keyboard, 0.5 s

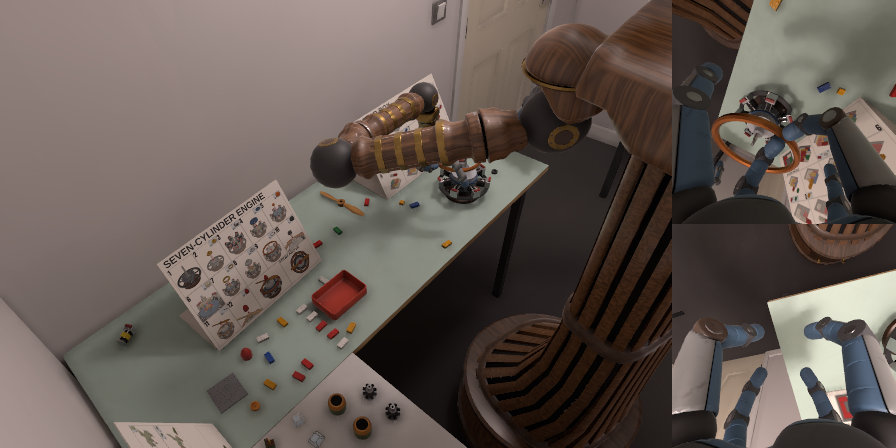R 627 1038 1470, 0 100 0, -97 0 24, 83, tips 0 -51 178, 52 0 179, 0 51 178, -52 0 179. L 243 975 1243, 23 96 15, -80 27 -53, 3, tips 0 11 162, 115 0 177, 0 -12 161, -115 0 177. Base. Camera 1965, -6 70 72, 100 9 0

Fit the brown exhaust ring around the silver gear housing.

R> d1 L> d36 f60 w36 i1 e1 l2 x3
